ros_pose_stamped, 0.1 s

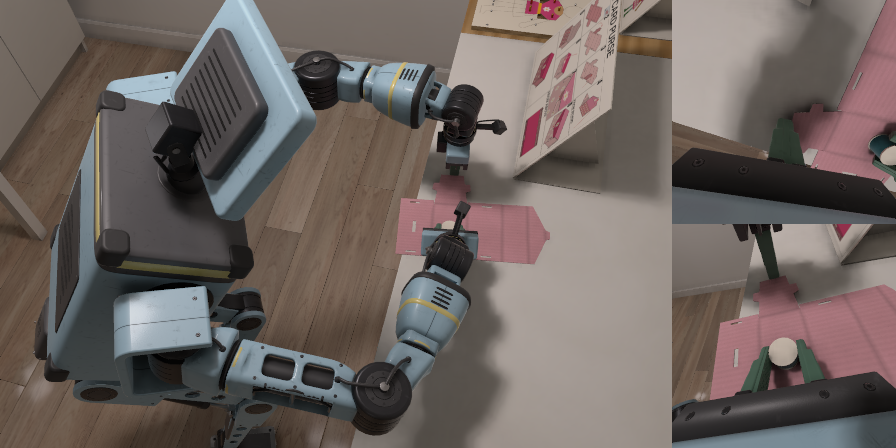R 622 3 802, 25 72 -65, 95 -33 0, 35. L 678 152 810, 0 3 -100, -33 -95 -2, 0. Base. Camera 322 -755 2050, 4 56 -83, 98 -19 -8
right_pose: {position: {x: 0.6218, y: 0.0029, z: 0.8018}, orientation: {x: -0.740, y: -0.528, z: -0.341, w: 0.241}}
right_gripper: {position: 0.0346}
left_pose: {position: {x: 0.6777, y: 0.1520, z: 0.8104}, orientation: {x: -0.986, y: 0.165, z: 0.004, w: 0.013}}
left_gripper: {position: 0.0000}
base: {forward: 0.0000, left: 0.0000, turn_left: 0.000}

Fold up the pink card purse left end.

right_pose: {position: {x: 0.6218, y: 0.0031, z: 0.7921}, orientation: {x: -0.742, y: -0.529, z: -0.336, w: 0.239}}
right_gripper: {position: 0.0002}
left_pose: {position: {x: 0.6759, y: 0.1416, z: 0.8222}, orientation: {x: -0.986, y: 0.168, z: -0.003, w: 0.006}}
base: {forward: 0.0001, left: -0.0001, turn_left: 0.000}
